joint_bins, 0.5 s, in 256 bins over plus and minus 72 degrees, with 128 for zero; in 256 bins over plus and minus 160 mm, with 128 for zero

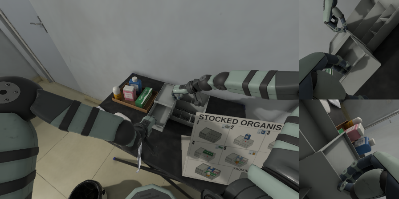R joints 142 47 18 104 8 -17 -86, 545 -257 859, 21 -2 -98, 59 80 11, 0, tips 12 33 104, 20 43 104, 5 43 105, -8 36 47. L joints 121 4 65 128 48 40 -8, 402 -82 833, 22 -15 -96, -77 58 -26, 46, tips 13 -10 104, 20 -69 105, 5 -69 105, -8 -34 55. Torso joints 595. Base. Head -12 46. Camera 131 -17 1328, 67 -14 -72, -20 -98 0

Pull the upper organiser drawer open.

128 128 128 128 128 128 128 0 128 128 128 128 128 128 128 128 128 128 128 128 136 152 130 131 122 107 106 140 128 128 128 128 127 128 128 126 128 128 128 128 128 128 128 128 128 128
